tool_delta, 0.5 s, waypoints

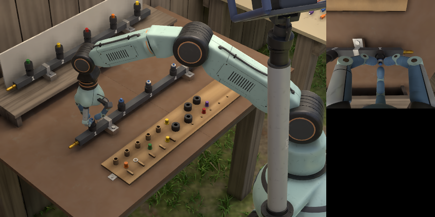R -219 1220 1352, -1 100 -1, -95 -1 -32, 17, tips 0 -18 132, 14 8 132, -14 8 132. Base. Camera 2109, 1 65 76, 100 -2 0

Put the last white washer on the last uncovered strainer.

R501500493500500499506t500497501i503501500m497501501 B500500500
